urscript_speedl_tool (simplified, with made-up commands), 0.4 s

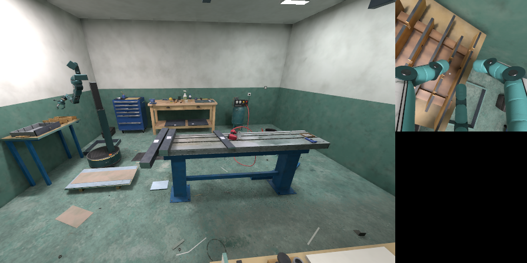R -2385 556 2407, -57 82 -5, -9 0 100, 42, tips 0 -29 152, 25 15 153, -25 15 153. Base. Camera 781, 0 38 92, 100 0 0

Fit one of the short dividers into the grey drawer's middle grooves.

speedl(in_tool([-0.050, -0.002, 0.071, 0.00, 0.00, 0.00]), a=5)
rq_move(183)
set_thumb([0.000, 0.000, 0.000])
set_index([0.000, 0.000, 0.000])
set_middle([0.000, 0.000, 0.000])
set_base([0.000, 0.000, 0.000])
